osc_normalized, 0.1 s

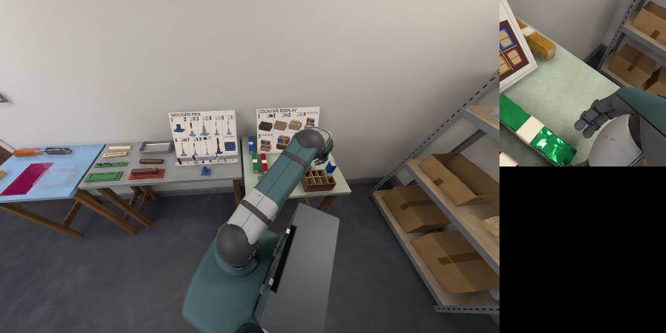R -78 -678 81, 43 -4 -90, -74 -59 -33, 47, tips 15 15 125, 23 78 125, 6 78 125. Base. Head -64 50. Camera -26 103 855, 28 -58 -77, -90 -44 0

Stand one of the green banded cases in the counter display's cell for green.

[0.000, 0.000, 0.000, 0.000, 0.000, 0.000, 0.01, 0.000, 0.000, 0.000, 0.000, 0.000, 0.000, 0.000, 0.000, 0.000, 0.000, 0.000, 0.000, 0.000, 0.000]
